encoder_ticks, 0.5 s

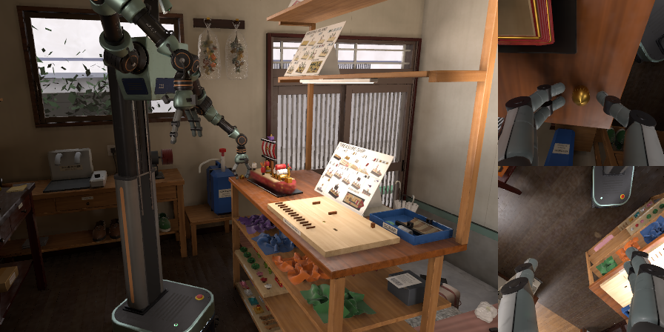R joints -28 137 122 117 -42 -58, 410 -360 423, 0 0 -100, 0 100 0, 126, tips 0 -75 146, 12 74 147, -12 74 147. L joints -21 45 58 60 -49 16, 207 602 17, 0 1 -100, -71 -71 0, 46, tips 0 32 145, 12 -31 146, -12 -32 146. Torso joints 941. Base. Camera 1013 -1340 593, -35 91 -24, 93 36 -1
1728,3605,3433,3374,1566,1390,126,0,-75,146,12,74,147,-12,74,147,1813,2560,2709,2732,1487,2226,46,0,32,145,12,-31,146,-12,-32,146,941,0,0,2048

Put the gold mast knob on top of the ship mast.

1728,3606,3433,3374,1566,1390,126,0,-75,146,12,74,147,-12,74,147,1813,2560,2709,2732,1487,2226,31,0,23,145,12,-24,146,-12,-24,146,941,0,0,2048
